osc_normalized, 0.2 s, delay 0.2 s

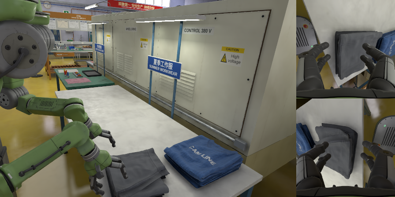R 313 -110 126, 46 1 -89, -89 -1 -46, 84, tips 19 -50 146, 18 50 146, -18 50 147, -18 -50 147. L 317 107 128, 46 0 -89, 89 1 46, 84, tips 18 50 147, 18 -50 147, -18 -50 146, -18 50 146. Base. Camera 189 -683 667, 38 86 -33, 92 -39 5

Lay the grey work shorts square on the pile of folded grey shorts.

[0.021, -0.048, 0.167, 0.002, 0.021, 0.009, -0.34, 0.000, 0.000, 0.000, 0.000, 0.000, 0.000, 0.000, 0.000, 0.000, 0.000, 0.000, 0.000, 0.021, 0.023, 0.166, 0.006, 0.011, -0.003, -0.33, 0.000, 0.000, 0.000, 0.000, 0.000, 0.000, 0.000, 0.000, 0.000, 0.000, 0.000, 0.000, 0.000, 0.000, 0.000]
